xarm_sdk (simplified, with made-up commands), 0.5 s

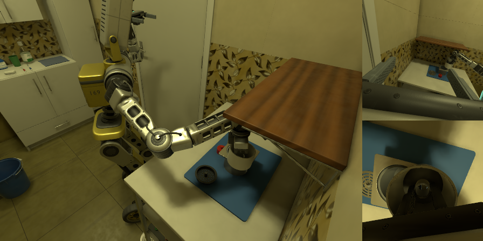R 483 -504 960, 14 -9 -99, -49 -87 1, 31. L 251 308 1346, 71 -70 -7, -71 -70 -7, 110. Base. Camera 123 -913 1510, 21 77 -60, 97 -26 1
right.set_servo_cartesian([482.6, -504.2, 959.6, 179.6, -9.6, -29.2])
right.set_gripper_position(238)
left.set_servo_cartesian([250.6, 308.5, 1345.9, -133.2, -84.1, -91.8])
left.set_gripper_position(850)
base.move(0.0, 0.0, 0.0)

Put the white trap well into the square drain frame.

right.set_servo_cartesian([516.1, -452.6, 958.7, 179.7, -9.7, -29.1])
right.set_gripper_position(160)
left.set_servo_cartesian([250.4, 308.6, 1345.9, -133.0, -84.1, -92.0])
